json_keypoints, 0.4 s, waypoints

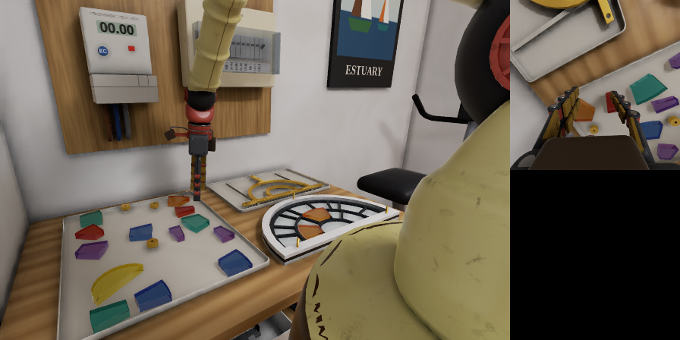R 689 -253 62, 11 1 -99, -72 69 -7, 66. Base. Camera 92 251 361, 57 -76 -30, -80 -60 0
{"arm": {"points": [675.4, -254.4, 181.7, 719.7, -282.5, 65.6, 658.5, -223.1, 59.3]}, "base": [0.0, 0.0, 0.000]}

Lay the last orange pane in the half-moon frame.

{"arm": {"points": [732.9, -248.8, 176.3, 772.1, -281.7, 59.7, 730.0, -207.4, 55.9]}}
